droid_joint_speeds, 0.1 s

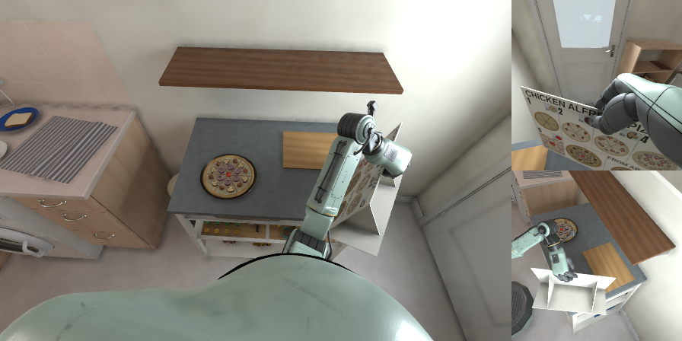R joints 1 29 104 -41 -103 85, 702 -147 321, 50 -6 -87, -11 -99 0, 0, tips 19 44 148, 27 62 150, 5 61 148, -17 58 145. Torso joints 791. Base. Head 26 54. Camera 97 32 902, 53 26 -81, 44 -90 0

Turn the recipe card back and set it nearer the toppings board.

[0.17, -0.26, 0.46, 0.41, 0.15, -0.54, 1.00, 0.000, 0.000, 0.000, 0.000, 0.000, 0.000, 0.000, 0.000, 0.000, 0.000, 0.000, 0.000, 0.000, 0.000, 0.000, 0.00, 0.00, 0.00]
